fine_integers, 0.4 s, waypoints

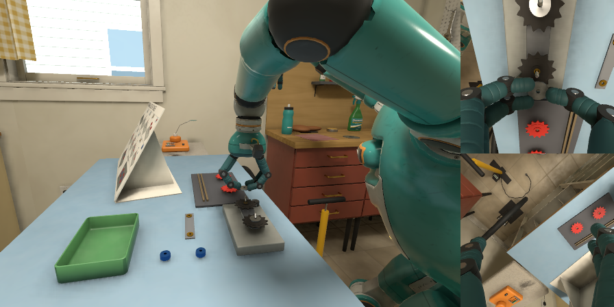R 478 -166 342, 0 0 -100, 0 100 0, 126, tips 0 -75 146, 12 74 147, -12 74 147. L 440 215 82, 1 0 -100, 81 58 1, 12, tips 0 18 130, 12 -11 131, -12 -11 130. Base. Camera 253 725 318, 40 -88 -26, -91 -42 3
47759,-16612,34158,-9,31379,15,12610,0,-7489,14559,1152,7363,14674,-1151,7363,14674,44028,21546,8229,14319,27802,43,1191,0,1819,12981,1152,-1080,13064,-1151,-1085,13044,0,0,0

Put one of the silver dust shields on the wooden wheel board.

47828,-16682,34107,-6,31386,24,12610,0,-7487,14560,1151,7360,14675,-1152,7360,14675,53835,8364,9222,14335,27825,46,20,0,1370,12780,1151,-625,12867,-1151,-751,12832,-16,-7,0
